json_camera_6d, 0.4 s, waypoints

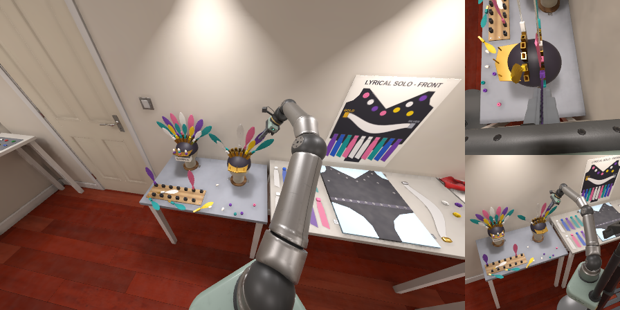R 165 -104 908, -50 60 62, 17 -64 75, 2. Base. Head -27 40. Camera 875, 0 -77 -64
{"arm": {"position": [0.165, -0.104, 0.908], "rotation": [-0.846, -0.487, -0.217, 0.172, -0.635, 0.753], "gripper": 0.002}, "base": [0.000, 0.000, 0.000], "head": [-0.472, 0.697]}

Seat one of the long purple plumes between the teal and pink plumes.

{"arm": {"position": [0.157, -0.094, 0.919], "rotation": [-0.846, -0.487, -0.218, 0.169, -0.632, 0.757], "gripper": 0.000}, "base": [0.000, 0.000, 0.001], "head": [-0.472, 0.697]}
